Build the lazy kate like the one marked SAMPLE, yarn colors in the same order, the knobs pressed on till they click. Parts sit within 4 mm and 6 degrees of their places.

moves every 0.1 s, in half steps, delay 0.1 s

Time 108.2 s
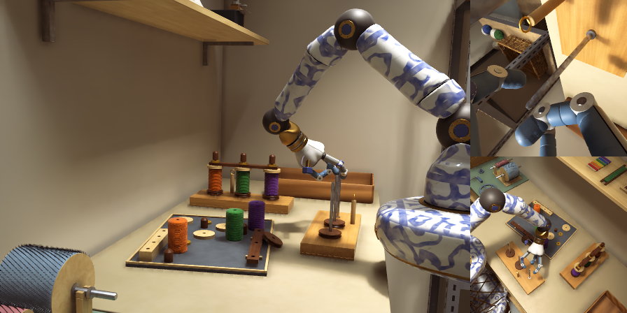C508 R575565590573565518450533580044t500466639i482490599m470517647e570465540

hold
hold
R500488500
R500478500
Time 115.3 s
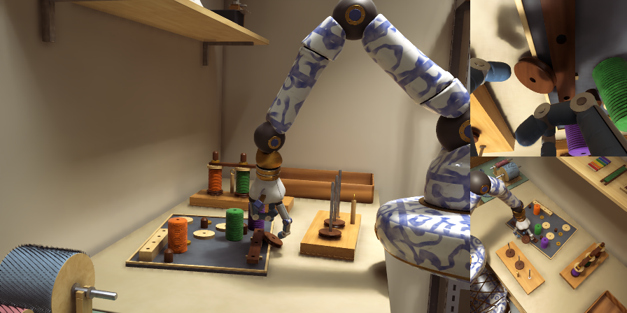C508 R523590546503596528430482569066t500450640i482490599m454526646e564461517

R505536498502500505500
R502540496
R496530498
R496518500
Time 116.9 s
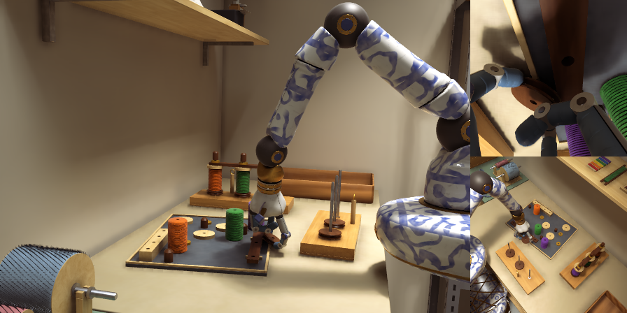C508 R523598545500596529431479569050t500463639i482490599m465521647e559466514

Rt500503499
hold
Rt500503499
R500498500
R500482500
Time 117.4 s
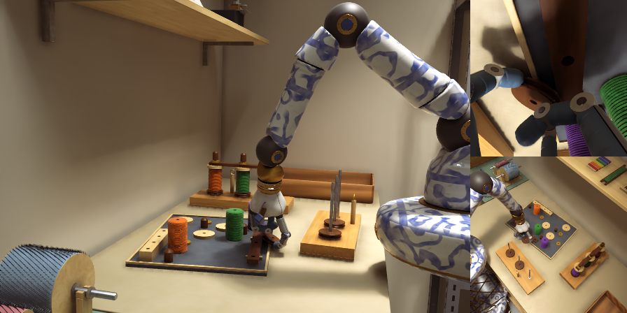C508 R523598545500596529431479569050t500463639i482490599m465521648e559466514

R503462503e525472513
R518442514e543458521
R531430529499502497500
R549430543496506489500
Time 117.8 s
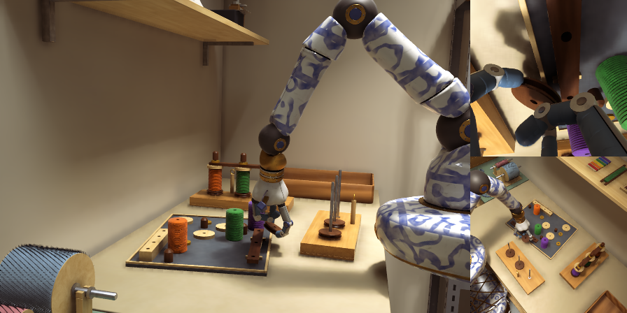C508 R526587548501596529431480570050t500463639i482490599m465521648e568458517

R559436554494510484500
R564442559494512480500
R563442560494512480500
R563442560494512480500
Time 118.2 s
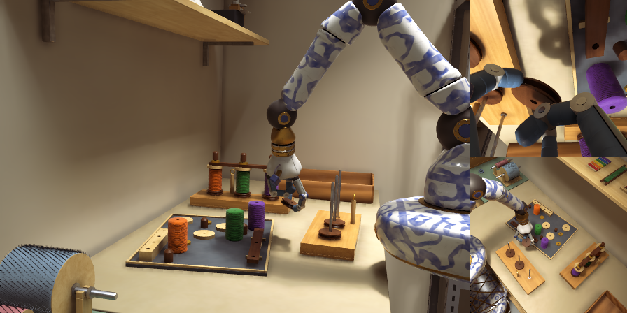C508 R537576558513596525434489574050t500463639i482490599m465522648e576452523

R563442560494512480500
R564444559495510481500
R564442559496510479500
R564442559496512479500
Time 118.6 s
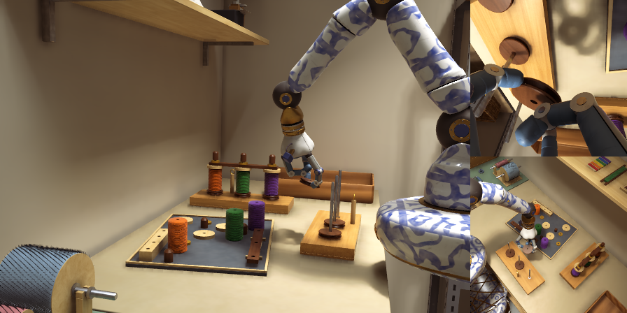C508 R553562572529594519440502580050t500463639i482490599m465522648e586448529

R562444558496512479500
R562444558498510480500
R562448558498510480500
R556472551499510482500
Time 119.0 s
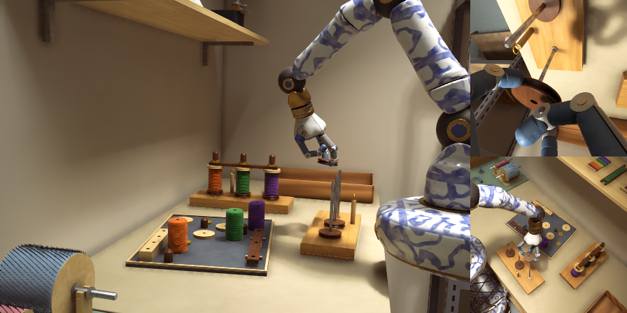C508 R565551582542590514447511584050t500463639i482490599m465522648e589447531

R546498544499508487500
R530514531500504491500
R519518517501502494500
R508512506
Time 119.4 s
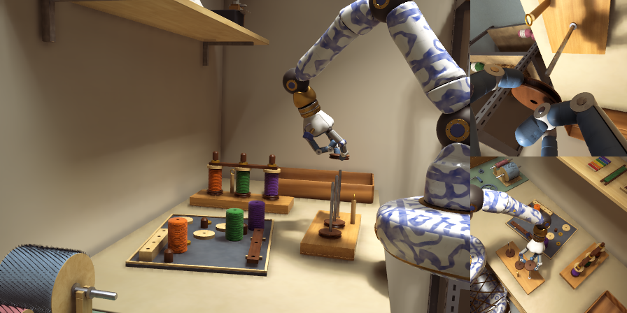C508 R574551590550586511452517586050t500463639i482490599m465522648e589449535

hold
hold
hold
R498510499
R497522497503500499500
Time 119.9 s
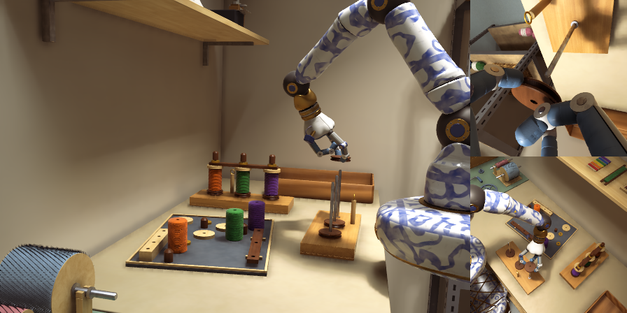C508 R574552591550586511452517586050t500463639i482490599m465522648e588450536

R497526497
R497524497
R498520499
R499516502
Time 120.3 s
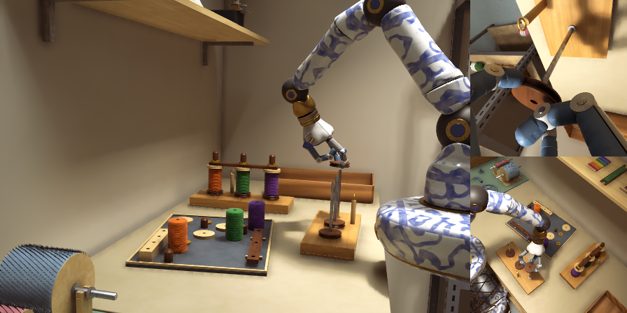C508 R574556590551585512452516587050t500463639i482490599m465522648e586451537

R499510502500502500500
R500510500
hold
hold
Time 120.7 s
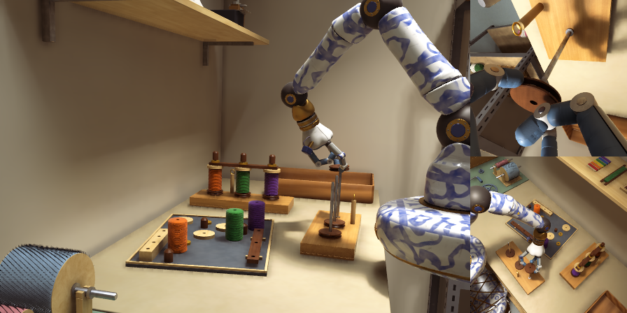C508 R573559590551585512453516587049t500463639i482490599m465521648e584453538

hold
R502490501
R500478500
R500470500
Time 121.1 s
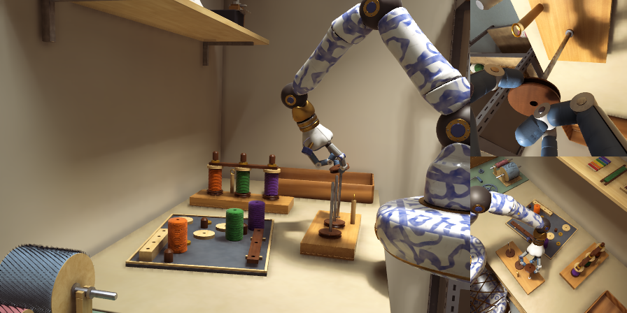C508 R574559590551585512453516587049t500463639i482490599m466521648e585452538

R500470500
R500476500
R500482500
R500488500
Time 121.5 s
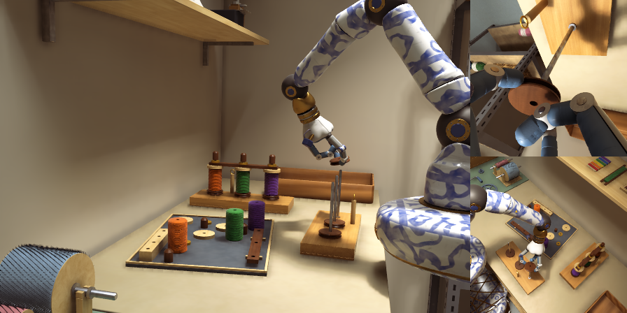C508 R574553590551585512453516587049t500463639i482490599m466521648e587450536

hold
hold
hold
R502504501501500507500
